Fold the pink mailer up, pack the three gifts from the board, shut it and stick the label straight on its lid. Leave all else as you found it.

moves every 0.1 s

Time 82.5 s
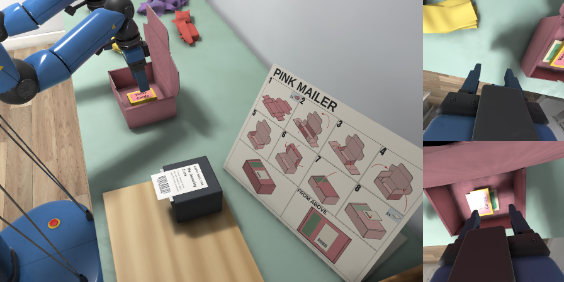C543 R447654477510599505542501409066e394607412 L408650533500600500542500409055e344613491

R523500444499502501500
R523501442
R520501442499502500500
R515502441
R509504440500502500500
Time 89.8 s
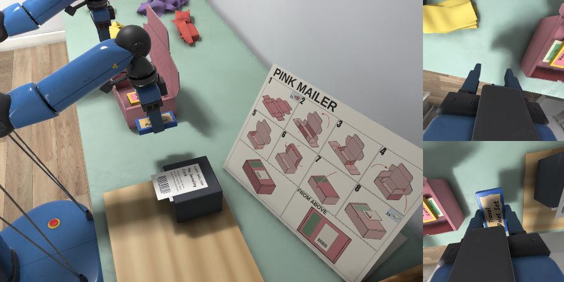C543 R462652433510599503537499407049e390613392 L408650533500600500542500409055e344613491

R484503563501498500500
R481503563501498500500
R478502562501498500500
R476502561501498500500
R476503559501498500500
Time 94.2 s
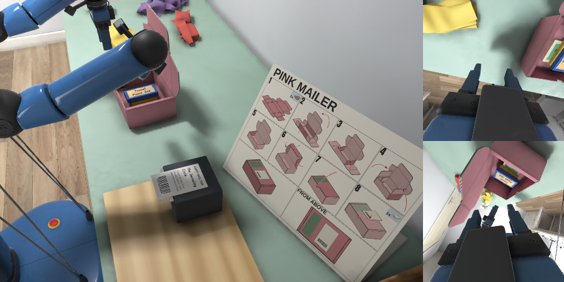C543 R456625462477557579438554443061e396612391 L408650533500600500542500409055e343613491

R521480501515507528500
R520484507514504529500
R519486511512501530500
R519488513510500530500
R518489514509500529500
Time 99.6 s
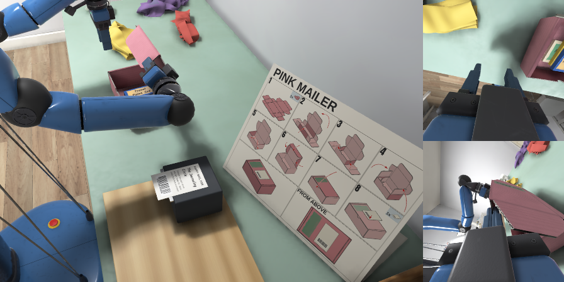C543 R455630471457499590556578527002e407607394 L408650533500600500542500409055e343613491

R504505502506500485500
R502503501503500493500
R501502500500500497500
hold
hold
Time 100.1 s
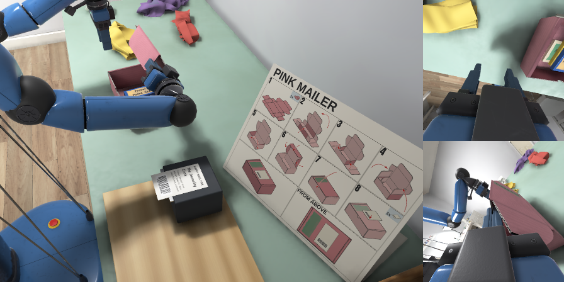C543 R456632472457500590567567532002e409607395 L408650533500600500542500409055e343613491

R499497499494500512528 L503499501499504499475
R498494499488500524500 L506497501498508498500
R498490499485500531500 L509496502497513496500
R498488499483500536500 L511496503496516495500
R501486500483500537500 L512495503496518494500
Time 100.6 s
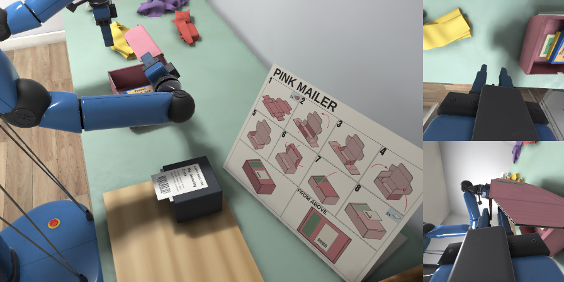C543 R455627471458500591531594515028e406608394 L411649534505600495525494403030e346612493

R503485501483500537500 L512495502496519494500
R506485501484500536500 L512495502496519494500
R508487499485500533500 L512495502496519493500
R511489489488500526500 L512494503497520493500
R512492481492500517500 L512495503497519493500
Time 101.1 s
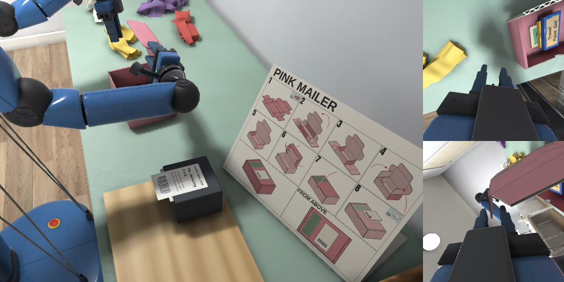C543 R459620470458500591469594485030e408607393 L418646535513598485486487402030e349610497

R509496483496500502500 L513494502497519492500
R505499489499500488500 L513494502497519492500
R504499491501500478500 L513494503497518492500
R505499490501500472500 L513495504497518491500
R505499489500500470500 L513495503498519491500
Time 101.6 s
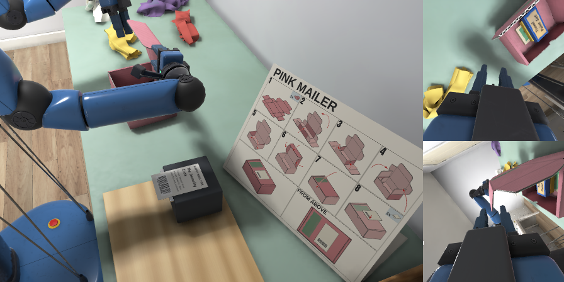C543 R463619462460512591493598483030e409607391 L426643537521594473450486414030e354608503

R506499489500499470500 L512494502498519491500
R506500489499497470500 L512494503497518491500
R507502490499496470500 L512495503497517490500
R508504490498495470500 L512495503497517490500
R508506490497494471500 L512495502497517490500
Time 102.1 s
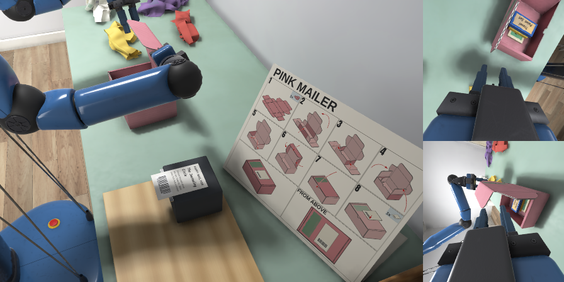C543 R467620457469535589549586484030e407608389 L433640539526588460422495438030e359604509

R509509491496492472500 L511495502497516491500
R509511493495490472500 L510495502497513492500
R509512494495488473500 L508496502498510493500
R510514495494486474500 L506498501498507495500
R509515497494484475500
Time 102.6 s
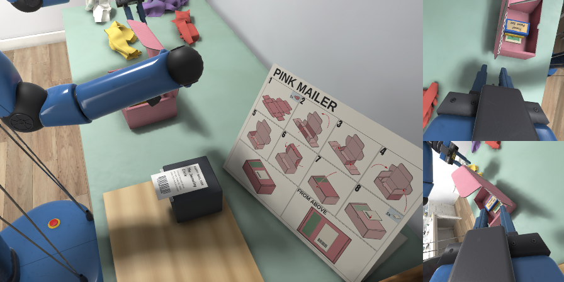C543 R472626453476556579588547493030e409607390 L438638540527582450410504458030e364600515

R508515498493483476500
R507514498493482477500 L500499500
R507514498493480478500
R508514498493479480500
R508513499493480483500
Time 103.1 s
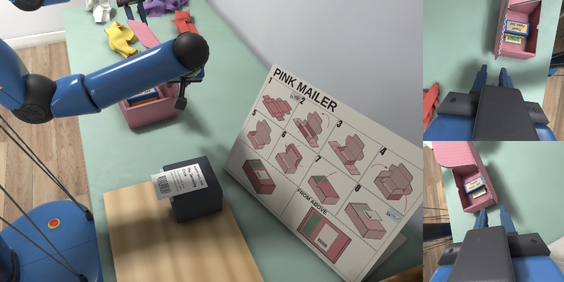C543 R477635452478575562597507525030e414605394 L438638540527582449409504458030e364600515

R506511499494484487500
R504508499496488491500
R502504499498494495500
hold
hold
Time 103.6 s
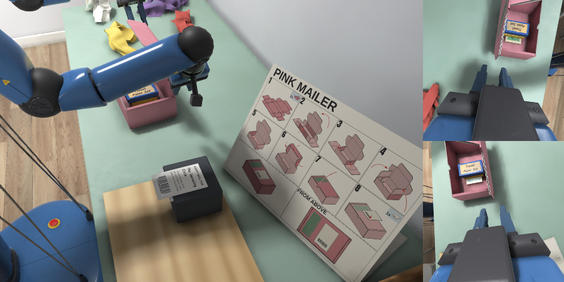C543 R479639451479582553590495542030e416603396 L438638540527582449409504458030e364600515

hold
R497501510500499499500 L502501491501500499500
R493502519501499498500 L506503482501499498500
R492503521501499498500 L507503480501499498500
R492502518 L507502483
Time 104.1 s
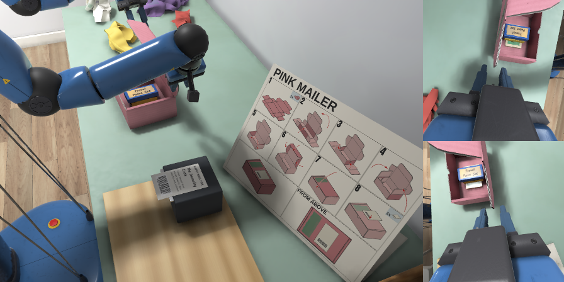C543 R476640458480582554590493544030e414604398 L440639534530582451410507457030e363602511

R495500510 L504501489
R498500503
hold
hold
R500499500500500500470 L500500500500500500470
hold
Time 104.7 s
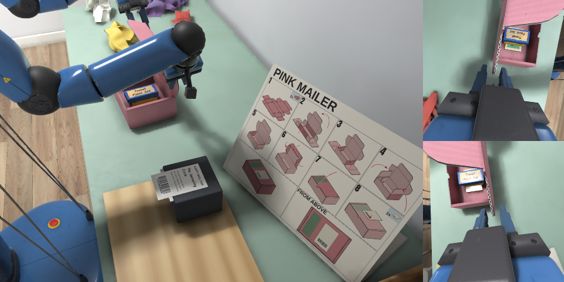C543 R475640461480582554590493544030e413604399 L441640531530582451410507457030e363602510

hold
hold
hold
hold
hold
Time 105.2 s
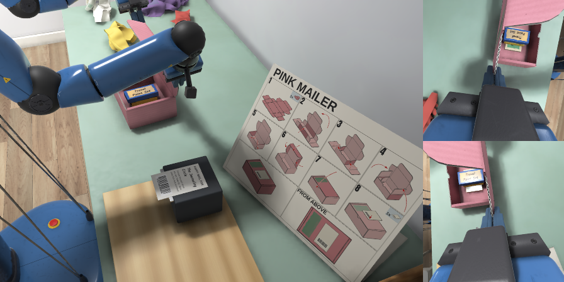C543 R475640461480582554590493544006e413604399 L441640531530582451410507457006e363602510

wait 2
R500500499
R500500499500501500500 L499500500500499500500
R499500499500504500500 L498500499499496500500
R497500498500508501500 L497500499499492500500
R494500498501513501500 L495500497499487500500
R492500497501517501500 L493500496499483501500
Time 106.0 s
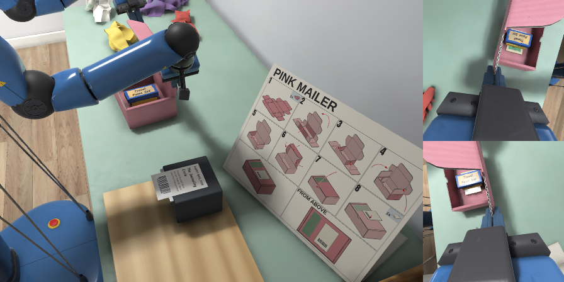C543 R474640460486582556594494532006e409606397 L440640531535581454416506446006e359605507

R489501498501522501500 L491500493498479500500
R487501499501526501500 L490500491498475499500
R485501500502527501500 L491500488498472499500
R484501502502528500500 L492501486499471499500
R484501505502529500500 L494501485499471498500
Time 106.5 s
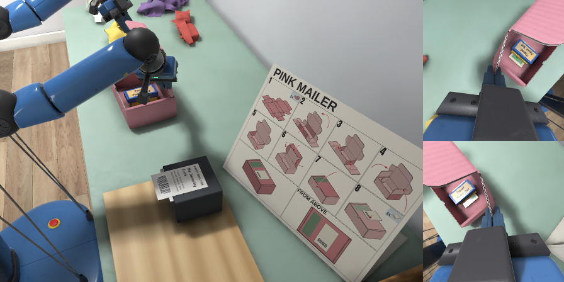C543 R467640459513580558599495484006e390613391 L435640526554580474451505413006e343613493

R485501506503529500500 L495501485499471498500
R486502507503529499500 L496501484499471497500
R486502508503529499500 L497502484499471497500
R487503509503528499500 L499502485498472497500
R489503509503527499500 L500502486498473496500
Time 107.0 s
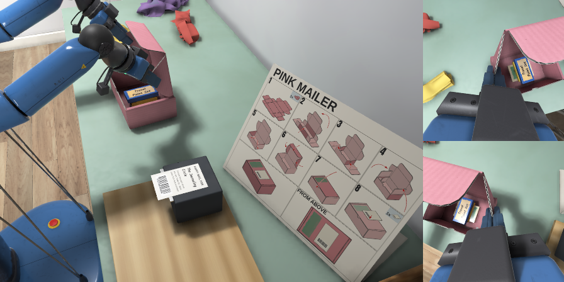C543 R460641462544577546575496434006e375615384 L433641518564577506505504400006e326615480

R490503509504524498500 L501503487499476495500
R491503509504521497500 L501503488500479495500
R492505507504518496500 L500504490500482495500
R493505506505516495500 L500505491500485493500
R493507504506512494500 L498507492501488491500
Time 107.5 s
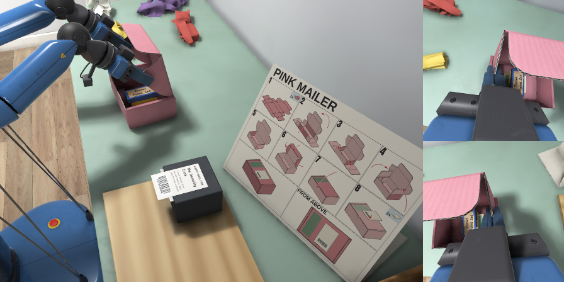C543 R455642466565570531543499410006e373615382 L433642512565570531543500410006e317614478

R493508502507509492500 L497508493502490490500
R493510500507506489500 L496510494504494488500
R493512499507503487500 L495511496505497486500
R493513498507501487500 L494512497506499486500
R494513497506500486500 L494512498507500486500
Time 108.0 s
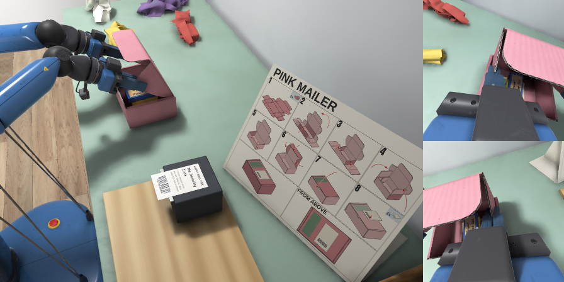C543 R451647466581549532534504406006e369614375 L430647509576549543552495415002e306612479

R495513497505499487500 L495512498507501488500
R496512497505498488500 L495511499507501489500
R497512497503497488500 L496510500507502491500
R498511496502497489500 L496509500507503492500
R498509497501497492500 L497507500506502494500
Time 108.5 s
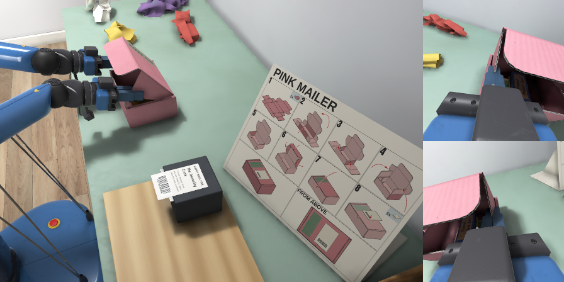C543 R449653464589525539539504408006e368614371 L428653509586525545547496412002e302611479

L499504499503501498500
hold
hold
hold
L501500500500500501516
hold
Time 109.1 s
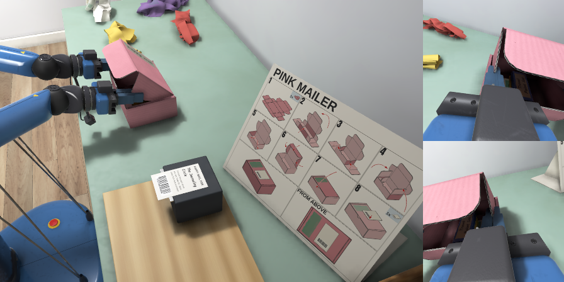C543 R449654464589523540541503409006e368614370 L427654509587522544546496411002e302611479

hold
hold
hold
hold
L500499500
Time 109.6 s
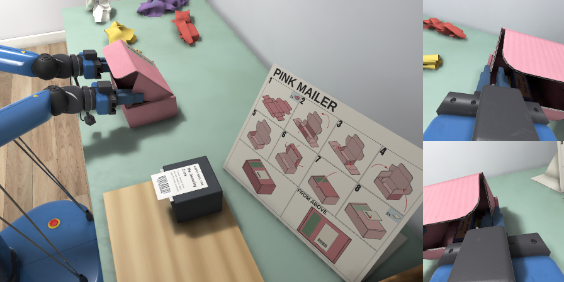C543 R449654464589523540541502409006e368614370 L427654509587522544546497411018e302611479

hold
hold
R500501499500500500500
L492498497
L479493492499498501500
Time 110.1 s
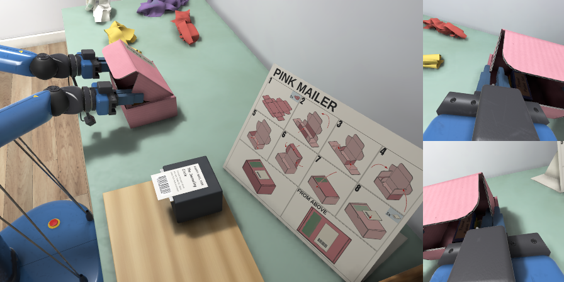C543 R449654464589522540541503409006e368614370 L425653508586523545547497412018e301611480

L473487496496494503500
L475483507491488505500
L479482514488484507500
L484481516484483510500
L489480517479483512500
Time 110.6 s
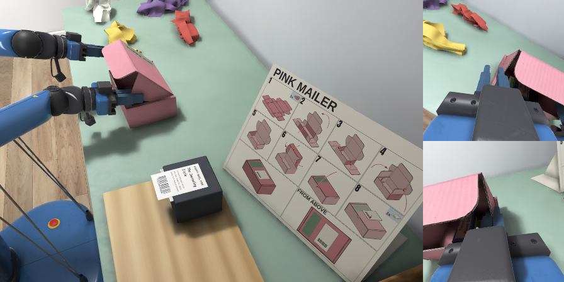C543 R449654464589522540541503409006e368614370 L413644512569545557568486428018e293608482

L498478516475488512500
L508476514474493510500
L516476512474500508500
L523478507475509507500
L527481502477517506500
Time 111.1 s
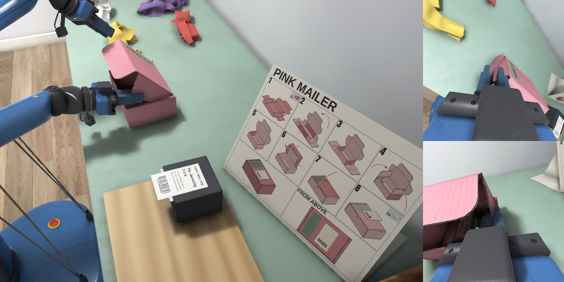C543 R449654464589523540541503409006e368614370 L420631518558577526572467439018e313613475

L527488497479523505500
L527494492481526504500
L530499486484527504500
L533504479487526505500
L535509472491520505500
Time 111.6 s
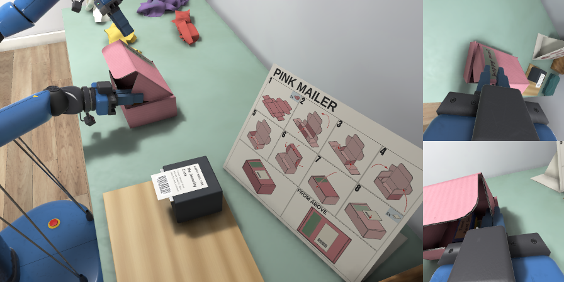C543 R449654464589522540540503409006e368614370 L437631511550582474542451424018e341613488

L529513471495512505500
L512515478498506504500
L499513487
L496507495
hold
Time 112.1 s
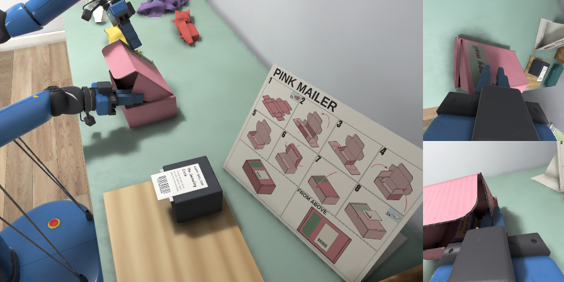C543 R449654464589523540541503409006e368614370 L441636502544584468538450422018e347612489

L499500501500500500500
L500501500
R500500501500500500526 L500501500500501500482
L499501501
L499501502500501500500
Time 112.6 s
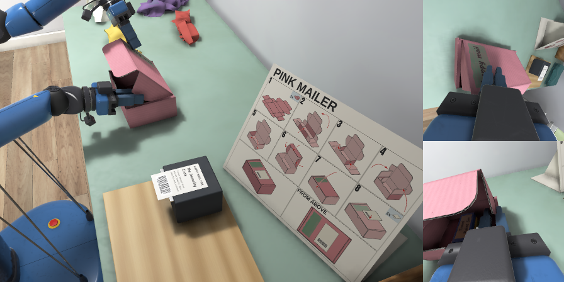C543 R449654464589523540540503409022e368614370 L441637503544584467537450422001e347612490

R500500500 L498502501
hold
hold
R495498497 L499501499
R482495491499501501500
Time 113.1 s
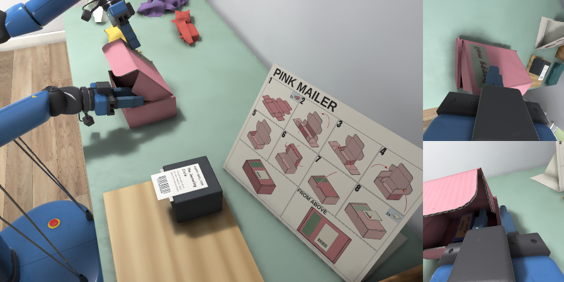C543 R447654463589523540540502408032e368614370 L441637503544584467536450421000e346612490

R472492484496505505500
R473491478491511513500
R476490476486514521500
R477487480485512527500
R479484487487508530500
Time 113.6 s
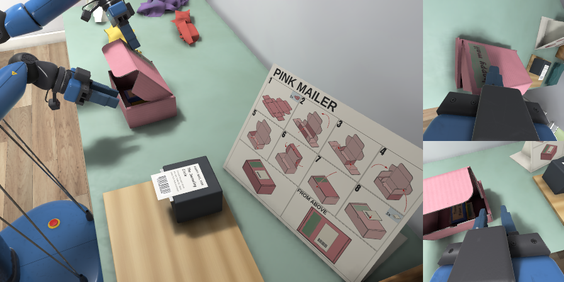C543 R433647451580558515523493403032e369613364 L441637503544584467536450421000e346612489

R481480494489504532500
R481474503493499530500
R479467515498492525500
R481466528501489517500
R488473545503490507500
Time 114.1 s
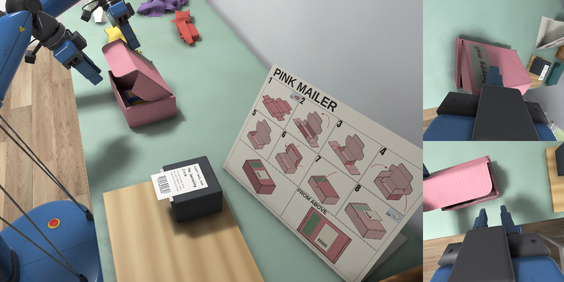C543 R422632459547587516536498407032e372615379 L441637503544584467536450421000e346612489

R495484556503493501500
R499497553502495500500
R501509541501497500500
R502519520
R503523506500499501500
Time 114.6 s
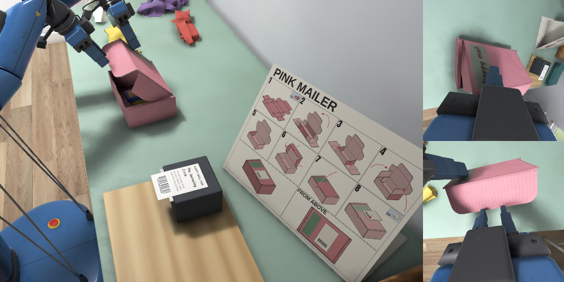C543 R422636480545587520542499409032e377614396 L441637503544584467536450421000e346612489

R504522501 L499500499
R505519501500500502500 L499501499
R506517502499500502500 L499501500
R507516502499500502500 L498502500
R506515502499500503500 L497503499
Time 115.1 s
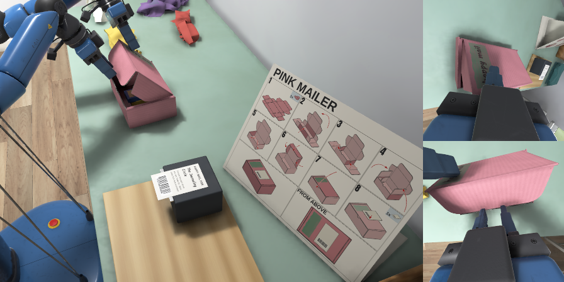C543 R425646481542589519542500409032e377614395 L440638503544584467536450421000e346613489

R505515502498500504500 L496505498
R502516501497500506500 L494507497
R500517500497500506500 L493509497
R499517499498500505500 L493510497
R499516499499500504500 L493511497
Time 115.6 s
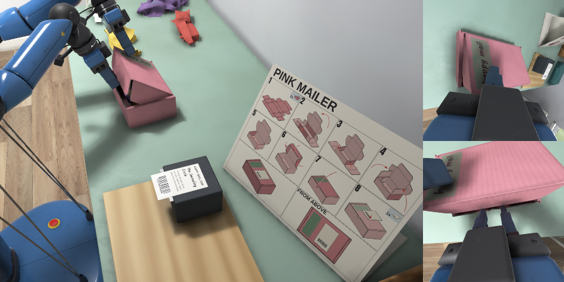C543 R425655481533593515542500409032e379613398 L436642501544583467536450421000e342613487

R499514500499500503500 L494511497
R500512500 L495510498
R503510502 L497508499
R504507502 L497507499
R503503501 L498507499
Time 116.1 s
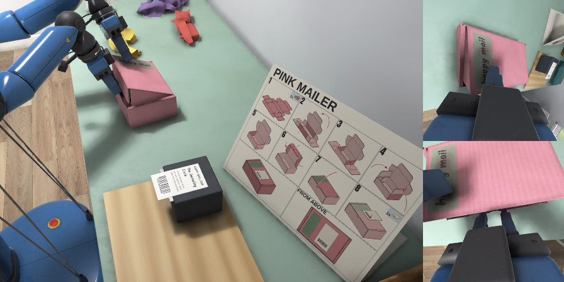C543 R426660481531594515542500409032e379613398 L434646500544584467536450421000e338614486

L498507499
L498506499
R499501499 L498506499
R494499497 L499505500
R489496495 L499504500
